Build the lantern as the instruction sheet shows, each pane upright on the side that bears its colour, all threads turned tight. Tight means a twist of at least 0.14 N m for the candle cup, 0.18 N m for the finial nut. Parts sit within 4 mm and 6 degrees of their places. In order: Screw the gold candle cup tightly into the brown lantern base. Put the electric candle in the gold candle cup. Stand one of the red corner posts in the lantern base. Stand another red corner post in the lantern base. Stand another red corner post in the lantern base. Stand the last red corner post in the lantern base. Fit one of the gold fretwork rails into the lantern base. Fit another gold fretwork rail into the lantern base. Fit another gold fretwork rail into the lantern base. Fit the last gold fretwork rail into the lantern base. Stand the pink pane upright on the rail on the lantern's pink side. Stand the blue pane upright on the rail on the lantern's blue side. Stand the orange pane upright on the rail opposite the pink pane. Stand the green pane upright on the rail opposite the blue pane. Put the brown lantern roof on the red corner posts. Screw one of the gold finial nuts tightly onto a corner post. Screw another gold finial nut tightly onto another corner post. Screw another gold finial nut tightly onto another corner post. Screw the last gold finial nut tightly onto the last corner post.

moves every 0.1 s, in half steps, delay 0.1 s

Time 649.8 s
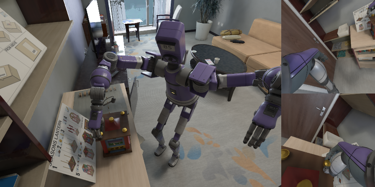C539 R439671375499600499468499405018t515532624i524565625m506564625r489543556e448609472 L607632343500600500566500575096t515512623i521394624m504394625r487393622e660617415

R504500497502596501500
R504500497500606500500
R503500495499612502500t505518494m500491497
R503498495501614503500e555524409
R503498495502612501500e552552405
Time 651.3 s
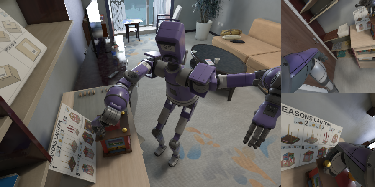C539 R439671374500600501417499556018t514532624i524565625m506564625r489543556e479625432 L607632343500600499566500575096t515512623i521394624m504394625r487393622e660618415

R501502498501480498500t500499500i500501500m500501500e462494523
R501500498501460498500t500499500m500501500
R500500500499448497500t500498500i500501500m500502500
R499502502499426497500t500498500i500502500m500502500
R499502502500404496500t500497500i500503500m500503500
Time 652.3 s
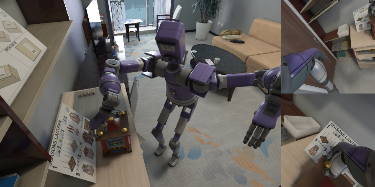C539 R439672374501600502423502436028t514526624i524568625m506569625r489542557e447622466 L607632343500600500566500575096t515512623i521394624m504394625r487393622e660618415

R496500498501396498500r501498506
R496500498501398498500r501499505
R496502498501400498500i500501500r500500504
R499502497501408498500
R501502498501412498500
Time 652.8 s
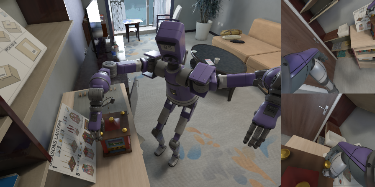C539 R439672374499600504503504400030t515524624i524569625m506569625r490540565e444631468 L607632343500600500566500575096t515512623i521394624m504394625r487393622e660618415

R503502499501432498500
R503502499500464500500
Rm500501500
hold
hold
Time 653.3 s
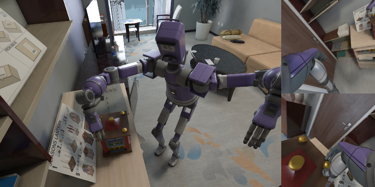C539 R439672374498600504542504409030t515524624i524570625m506569625r490540566e447633462 L607632343500600500566500575096t515512623i521394624m504394625r487393622e660618415

Rt500504500i500496500m500495500
R498500499500502500500
Rm500495500
R500500500500502500500t500498500i500496500m500496500
Rt500498500i500496500m500497500
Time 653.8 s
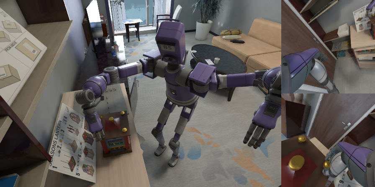C539 R439672374499600504541504409024t515526624i524565625m506564625r490540566e447633462 L607632343500600500566500575096t515512623i521394624m504394625r487393622e660618415

R500500500500506500500t500501500i500501500m500499500
R498500499500532500500t501510498i499498499m500497498r500500499e488486523
R497500501500562500500t501515497i499496499m500495498r500500497
R499500502500584500500t501513497i499496499
R501500498500594500500t502514497i500495499m500495499r500500497
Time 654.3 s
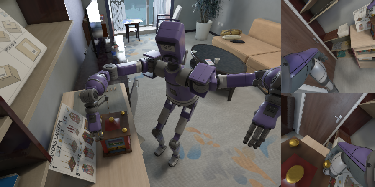C539 R439672374500600505503505400019t514529624i523563625m506562625r490540563e444629469 L607632343500600500566500575096t515512623i521394624m504394625r487393622e660618415

R501500498500602500500t503515496i499494498m499493497r500500497
R501500498500604500500t504518495i499493498m499492497e515456483
R501500498500610500500t505521493i499492497m499491496r500500497
R501500498500610500500r500501497
R501500498500612500500t505522493i499490497m500490496e547480429
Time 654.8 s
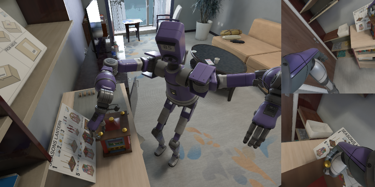C539 R439672374504600503420505440017t513529624i524562624m506561624r490540559e449620464 L607632343500600500566500575096t515512623i521394624m504394625r487393622e660618415

R499500497502612501500r500501498
R499498497502612501500r500501498
R501498498502612501500t505522493i498492498m500491497
R501500498502598501500t506520494i499493498m500492497r500501499
R501498498502582501500t506519495i499494498r500501499
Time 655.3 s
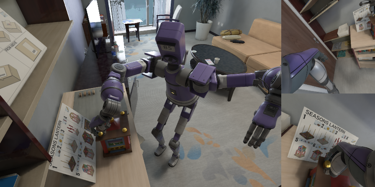C539 R439672374505600499405505532018t512529624i523562625m506561625r490542556e465622443 L607632343500600499566500575096t515512623i521394624m504394625r487393622e660618415

R501500498500560500500t507517495i499494498m499493497
R501500498500534500500t507516496i499495498
Rt507514496m500494497
hold
Rt505515496m500493497
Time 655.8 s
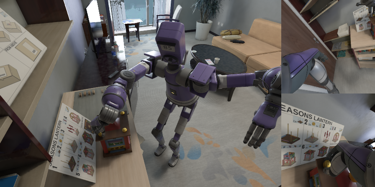C539 R439672375503600498417504556018t514529624i523563625m506561625r490543555e475626435 L607632343500600500566500575096t515512623i521394624m504394625r487393622e660618415

Rt503509498i499496499m500496498
Rt500502500i500499500m500499500
R497500496500488500500t500499500i500501500m500501500
R499500497500464500500t500499500i500502500m500502500
R499500497499440497500t501498500i500503500m500502500
R501500498499416497500t501498500i500503500m500502500
R501500498501398498500t501496500i500504500m500506500r500499503
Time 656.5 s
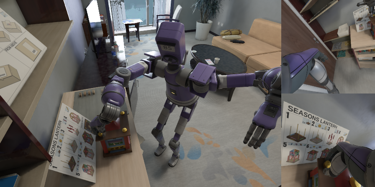C539 R438672374504600499404504528024t514526625i523565625m506564625r490543555e462622445 L607632343500600500566500575096t515512623i521394624m504394625r487393622e660618415

R502500501501390498500r500498506e428488585
R502500501501386498500t501499500m500504500r500498508
R502502501499388497500i500502501
R503502499499390497500r500499504e457520568
R503502499500390500500r500500503
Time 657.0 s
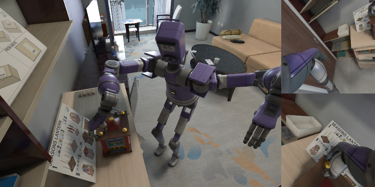C539 R439672374503600503424505436031t515523625i523569625m506570625r490540564e447623466 L607632343500600500566501575096t515512623i521394624m504394625r487393622e660618415

R503502499500390500500
R500502500499396497500i501500500
R498502499499400497500
R501502498500404500500e512528472
R503502499500414500500
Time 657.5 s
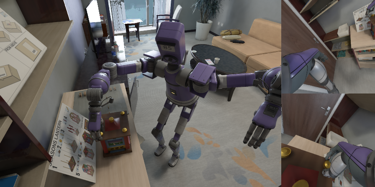C539 R439672374500600504508504400031t515523625i524570626m506570625r490540566e445632467 L607632343500600500566500575096t515512623i521394624m504394625r487393622e660618415

R502502501500442500500
R500502500500474500500
R500502500500494500500
hold
Ri499501500
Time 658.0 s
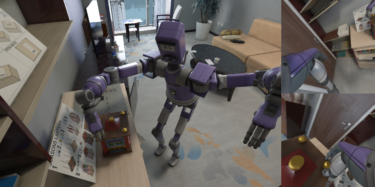C539 R439672374499600504542504409031t515523625i524569626m506570625r490541566e447633462 L607632343500600500566500575096t515512623i521394624m504394625r487393622e660618415

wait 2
Rt500505500i500496500m500496500
Rt500506500i500495500m500495500
R497500501502502501500m500495500
Rt500500499i500495500m500495500
R500500500499502502500t500506498i500498499m500499499
